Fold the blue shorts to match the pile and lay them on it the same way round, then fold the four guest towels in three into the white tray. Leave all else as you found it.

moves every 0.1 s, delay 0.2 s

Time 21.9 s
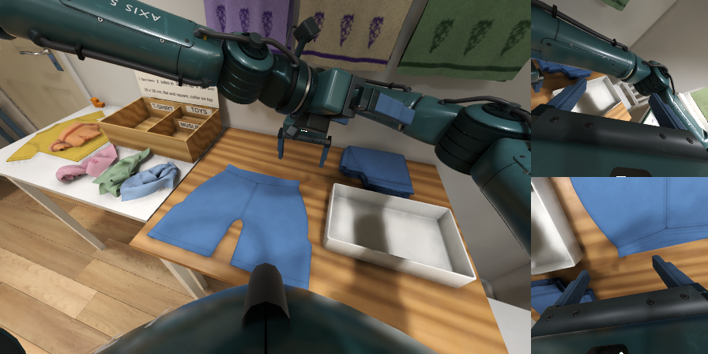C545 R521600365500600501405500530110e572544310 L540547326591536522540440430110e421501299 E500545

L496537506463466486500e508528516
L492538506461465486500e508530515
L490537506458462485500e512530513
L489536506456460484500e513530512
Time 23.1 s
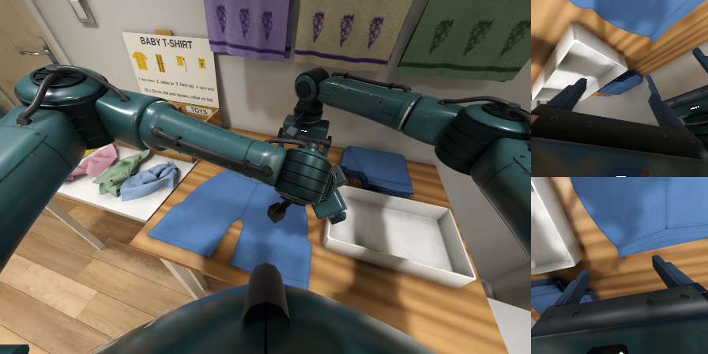C545 R521600365500600500405500530110e572544310 L530590323537578550453469583110e437535311 E500545

L489518470475472502500
L489514469477474504500
L490510470479477505500
L491507472482480505500
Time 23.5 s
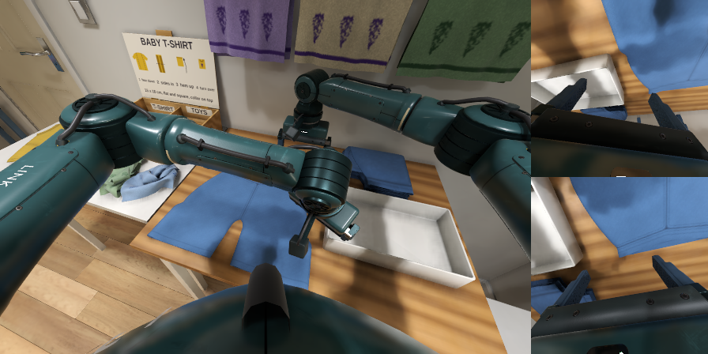C545 R521601365500600500405500530110e572544310 L525599310518594529422496562110e442543312 E500545

L492504475485483505500e506513499
L493502478487486505500e505512499
L494501481490489505500e505509499
L495500485492491505500e505506499
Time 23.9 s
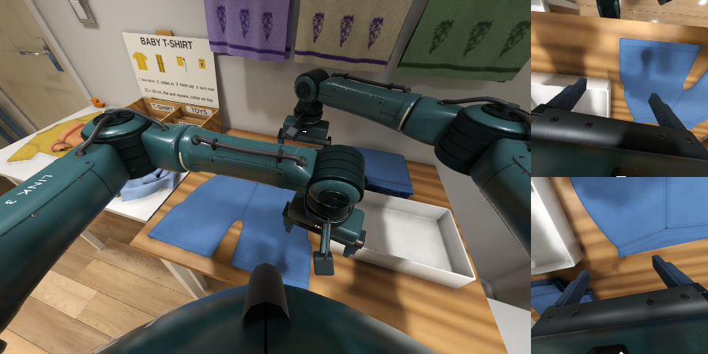C545 R521600365500600500405500530110e572544310 L522600299506599510409502540110e445548311 E500545

L496500489494494504500e504505499
L497500493496496502500e502505499
L499500497498498501500
hold
